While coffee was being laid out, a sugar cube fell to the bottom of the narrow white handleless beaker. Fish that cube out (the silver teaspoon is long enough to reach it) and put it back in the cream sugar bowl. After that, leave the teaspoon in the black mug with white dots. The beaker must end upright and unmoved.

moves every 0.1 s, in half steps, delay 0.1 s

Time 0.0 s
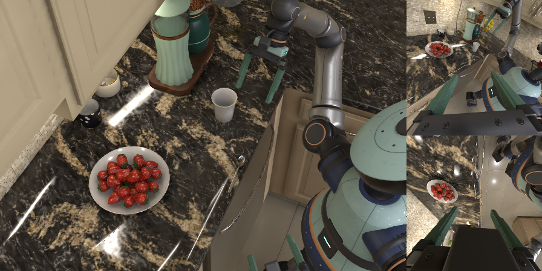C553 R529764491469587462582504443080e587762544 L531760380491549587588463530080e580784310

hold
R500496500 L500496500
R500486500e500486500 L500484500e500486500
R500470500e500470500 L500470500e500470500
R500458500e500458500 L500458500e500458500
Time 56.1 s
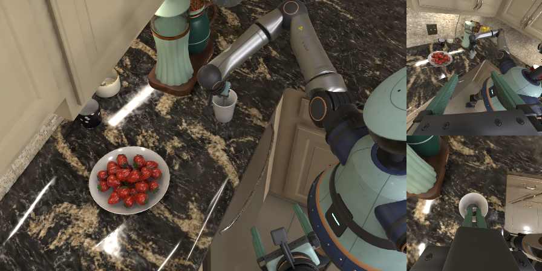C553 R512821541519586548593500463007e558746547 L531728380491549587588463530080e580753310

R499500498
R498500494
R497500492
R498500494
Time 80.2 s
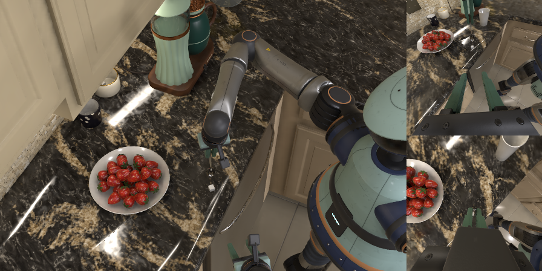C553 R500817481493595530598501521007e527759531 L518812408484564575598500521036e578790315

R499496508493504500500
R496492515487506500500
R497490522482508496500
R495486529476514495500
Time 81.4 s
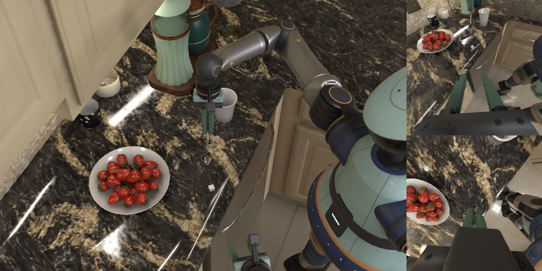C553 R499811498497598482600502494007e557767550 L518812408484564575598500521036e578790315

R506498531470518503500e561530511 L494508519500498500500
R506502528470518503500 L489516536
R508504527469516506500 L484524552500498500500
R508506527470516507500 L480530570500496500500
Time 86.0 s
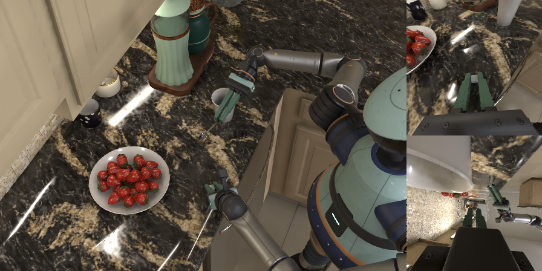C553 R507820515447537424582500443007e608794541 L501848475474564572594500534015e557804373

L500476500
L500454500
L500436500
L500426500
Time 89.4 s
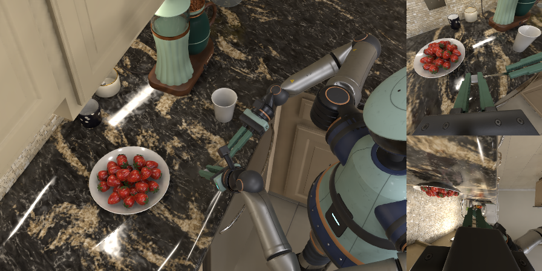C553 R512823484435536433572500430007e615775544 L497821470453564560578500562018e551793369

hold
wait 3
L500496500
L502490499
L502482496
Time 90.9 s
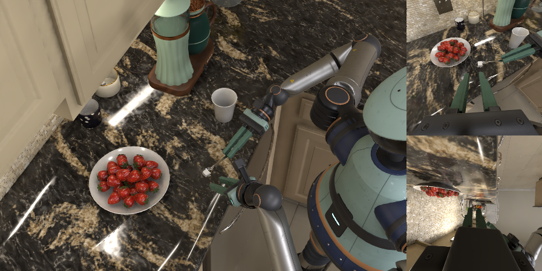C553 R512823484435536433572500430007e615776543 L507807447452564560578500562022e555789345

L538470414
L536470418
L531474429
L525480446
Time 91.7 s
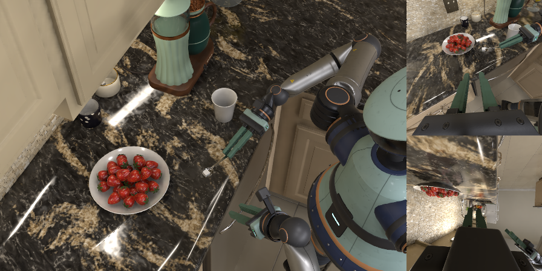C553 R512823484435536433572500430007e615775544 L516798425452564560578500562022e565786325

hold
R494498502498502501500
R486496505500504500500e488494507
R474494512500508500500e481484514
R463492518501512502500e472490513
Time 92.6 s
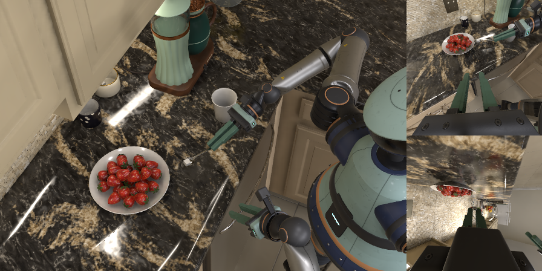C553 R499820490425536444560500420007e607773548 L516798425452564560578500562022e565786325

R421484545500530500500
R421486548500530500500
R423486548500530500500
R427486550502530499500
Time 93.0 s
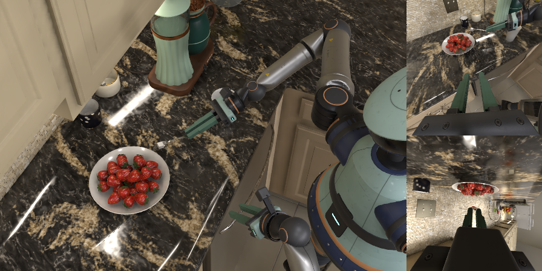C553 R479817502414536464539500408007e590767553 L516798425452564560578500562022e565786325

R429488551502530499500
R433492551500530500500
R433494553500530500500
R437494553500530500500
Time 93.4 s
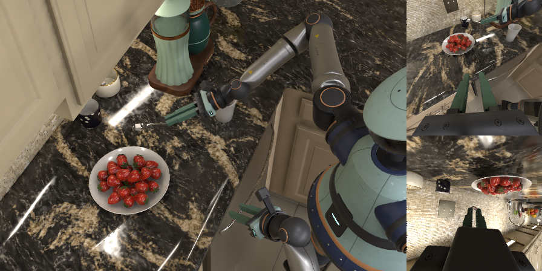C553 R466815512409536481520500402007e579763553 L516798425452564560578500562022e565786325

R440496553502530499500
R443500553502530499500
R447502553500530500500
R448502554501530502500
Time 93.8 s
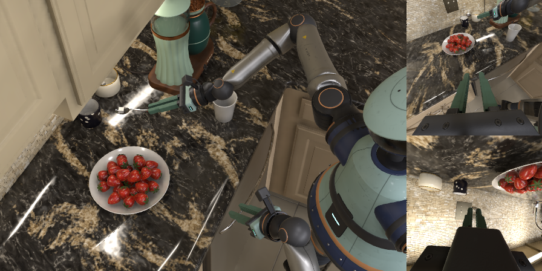C553 R452814523407537502497500400007e567763552 L516798425452564560578500562022e565786325

R453506553502530499500
R454508552500530500500
R457510550500530500500
R460510550500530500500
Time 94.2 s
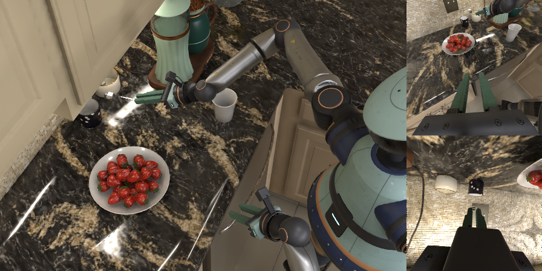C553 R442816535410537523475500403007e557765550 L516798425452564560578500562022e565786325

R463512551500530500500
R466516548500528500500
R468518547500530500500
R469518546502530499500
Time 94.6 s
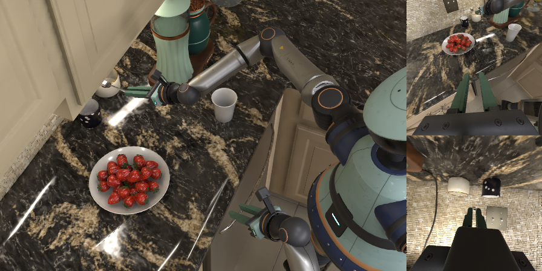C553 R434819546417537542454500411007e546769545 L516798425452564560578500562022e565786325

R473520543502530499500
R477520542500528500500e448512464
R479520538500526500500
R481516532500524500500
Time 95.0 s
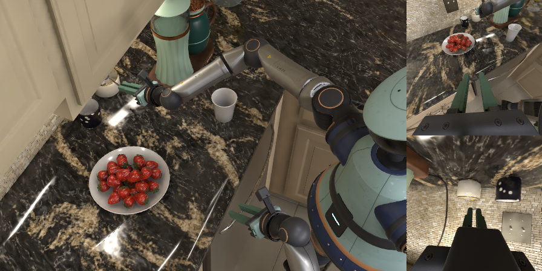C553 R428823556429538559436500423007e535772538 L516798425452564560578500562022e565786325

R488516527500520500500
R490512520500516500500
R494508512500510500500
R498504507500506500500
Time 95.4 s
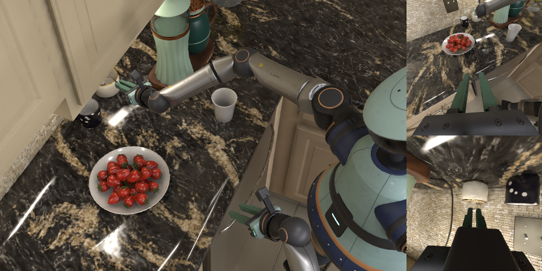C553 R425826561438538569426500433007e528775531 L516798425452564560578500562022e565786325

R499502506
hold
R499500498500500500500
hold
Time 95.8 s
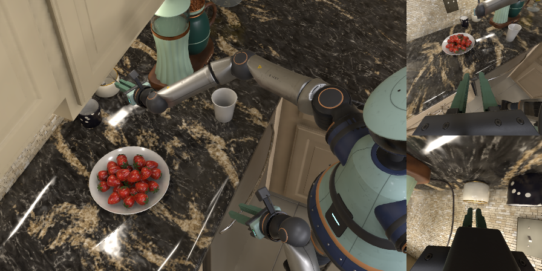C553 R425827562439538570425500434007e526776530 L516798425453564560578500562022e565786325

hold
R500500500496500495500
R498502501491500492500
R498502501485500486500
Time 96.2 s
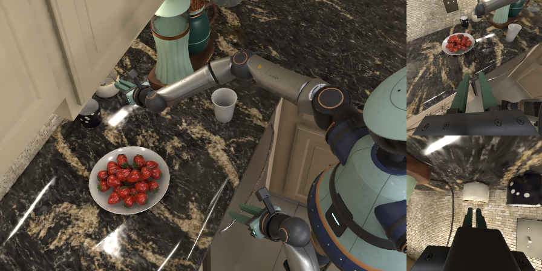C553 R425827562440541569424501434007e526776530 L516798425453564560578500562022e565786325

R497502500478500481500
R494502499475500476500
R492500499473498478500
R490498500474500482500
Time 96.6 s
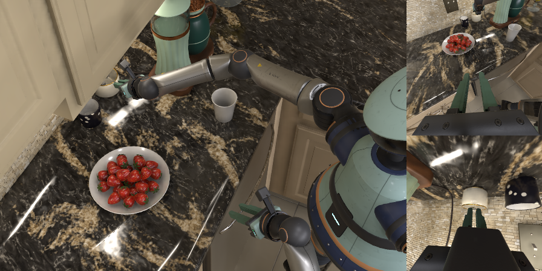C553 R423827562449562559425500434007e524773527 L516798425453564560578500562022e565786325

R491498502474504489500
R493500500476510501500
R494500499478516511500
R494500499478520517500
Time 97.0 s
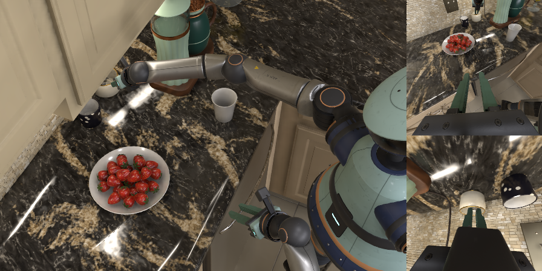C553 R422827562453572550421491439007e520773523 L516798425453564560578500562022e565786325

R494500499479522518500
R494500499479522518500
R496500498477522520500
R497498500477522520500
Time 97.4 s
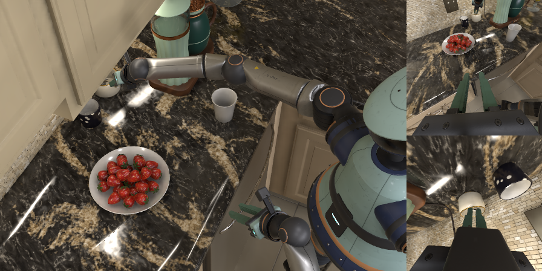C553 R421827562450574545415468458007e521774523 L516798425453564560578500562022e565786325

R494498499480520520500
R493500498480520520500
R494500499477522520500
R496498501477522520500
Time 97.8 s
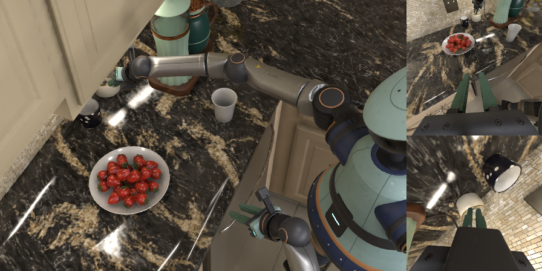C553 R420827562446573541416450478007e522774525 L516798425453564560578500562022e565786325

R496498501479522518500
R496498501479524518500
R496498501480524520500
R496498501482524519500
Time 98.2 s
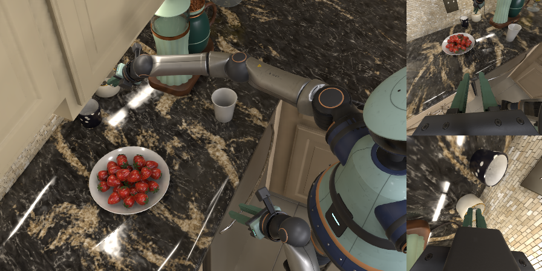C553 R419827562443572540422438499007e523775526 L516798425453564560578500562022e565786325

R496498501480524517500
R496498501480524517500
R497498502480524517500
R495496504480524517500
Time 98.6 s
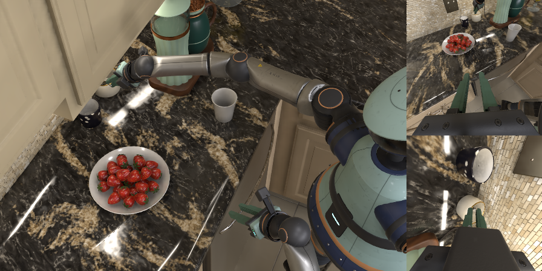C553 R418826562440569540433429522007e524775527 L516798425453564560578500562022e565786325

R495496504480524517500
R496498501482524519500e505496504
R497496500482522519500
R502486499484518515500
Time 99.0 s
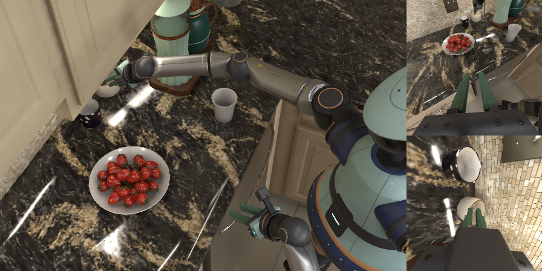C553 R417826563438567541449426544007e524775527 L516798425453564560578500562022e565786325

R506478495487514510500
R513464490
R516454485498502501500
R517446482
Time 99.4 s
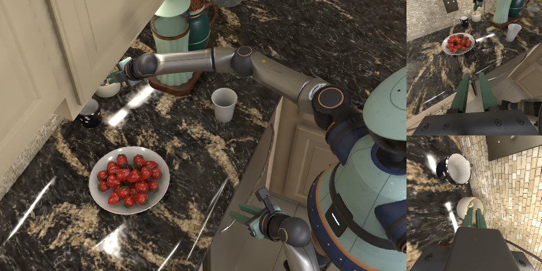C553 R419818561437566541458427553007e528772532 L516798425453564560578500562022e565786325

R514444482
R509456486
R506470491
R504484495
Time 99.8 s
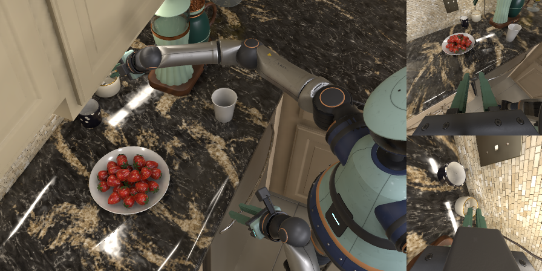C553 R421809558437566541458427553007e530770535 L516798425453564560578500562022e565786325

hold
hold
hold
R497498492498500501500
R493494480496498501500
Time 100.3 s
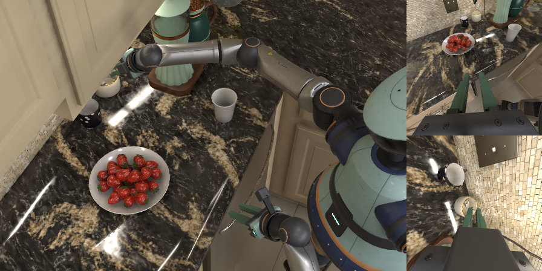C553 R422808557437566541458427553007e531769535 L516798425453564560578500562022e565786325

R488488461490498500500
R485484446484496499500
R479484428480496500500
R473484418477494502500
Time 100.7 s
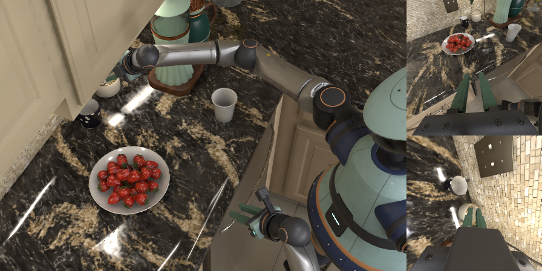C553 R419805548436569533457432559007e529769533 L516798425453564560578500562022e565786325

R475488421478494501500
R479492436480496500500
R486498455487498500500
R491500472493498500500e491492492
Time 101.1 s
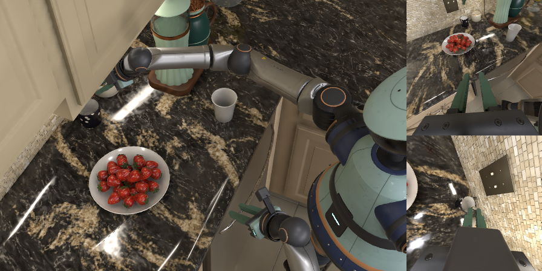C553 R414803532435573520455441567007e524769528 L516798425453564560578500562022e565786325

R496500488496498501500
hold
hold
hold
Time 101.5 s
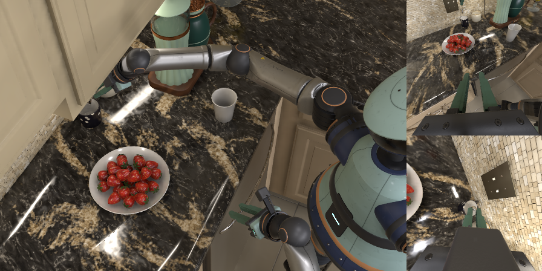C553 R413803530434573517455443568007e523768527 L516798425453564560578500562022e565786325

R498508501
R497516502
R495528504
R494536505
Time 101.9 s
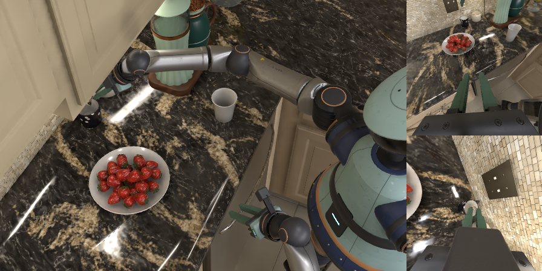C553 R412805530434573518455443568007e523768527 L516798425453564560578500562022e565786325

R492542506
R490542507
R489540508
R488538511
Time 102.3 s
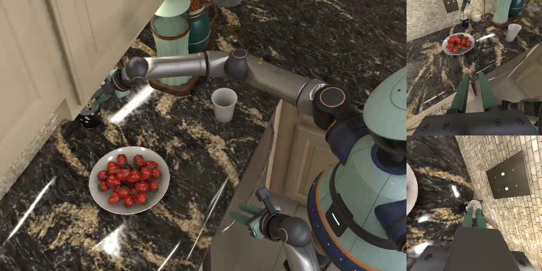C553 R410815532434573518454443568007e521772524 L516798425453564560578500562022e565786325

R488534511
R488532511
R490528510
R493524508
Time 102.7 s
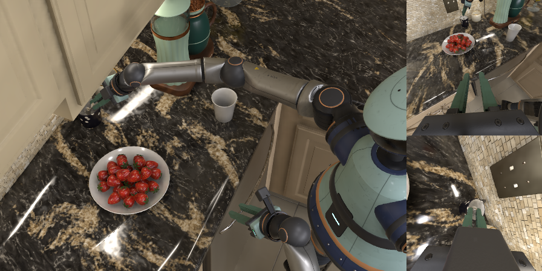C553 R408822534434573518454443568007e519774521 L516798425452564560578500562022e565786325

R497518502
R498510501
R500504500
hold
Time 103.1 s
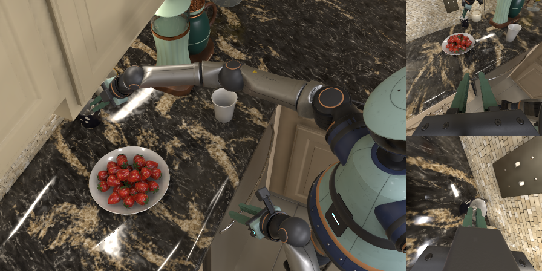C553 R407825535434573518455443568007e518776519 L516798425453564560578500562022e565786325

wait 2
R500502500
hold
R499504498
R499506498
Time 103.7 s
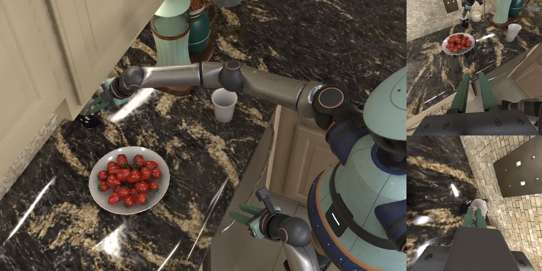C553 R407826535434573518455443568007e518776519 L516798425453564560578500562022e565786325

R500506500
hold
R500504500
R500504500
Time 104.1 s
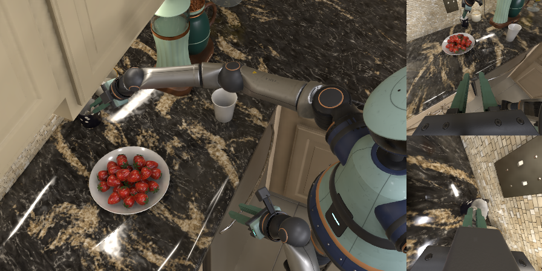C553 R407827535434573518455443568007e518777518 L516798425453564560578500562022e565786325

R500506500
hold
R500500500
hold
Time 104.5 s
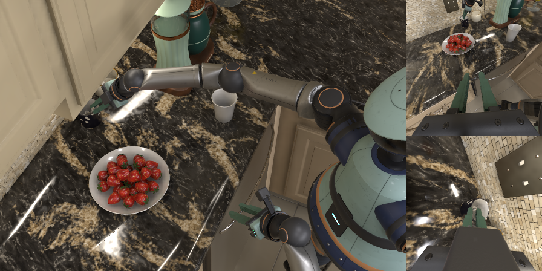C553 R407827535434573518455442568007e518777518 L517798425452564560578500562022e565786325

hold
hold
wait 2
R500500500500500500532
hold
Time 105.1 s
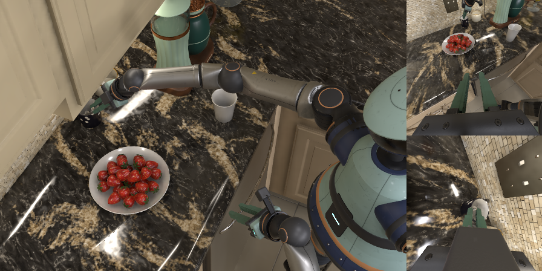C553 R407827535434573518455443568007e517777518 L516798425453564560578500562022e565786325

hold
hold
hold
hold
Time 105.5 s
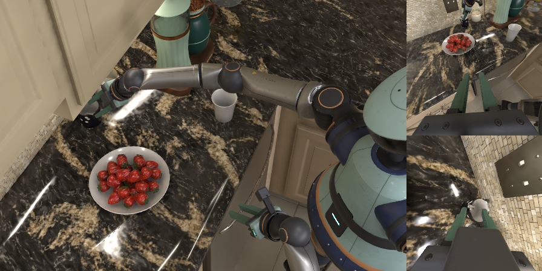C553 R407827535434573518454443568039e517777518 L516798425453564560578500562022e565786325

R501498502
R506492501
R510484497
R516474495
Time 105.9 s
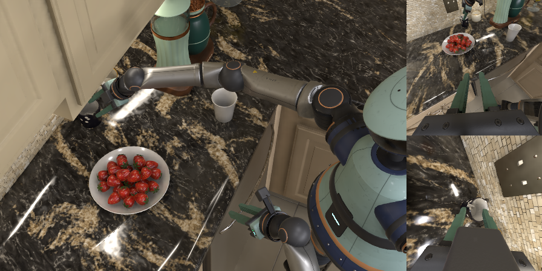C553 R408826535434573518455443568039e518776519 L516798425453564560578500562022e565786325

R519466496
R522462496
R522456493
R522450493
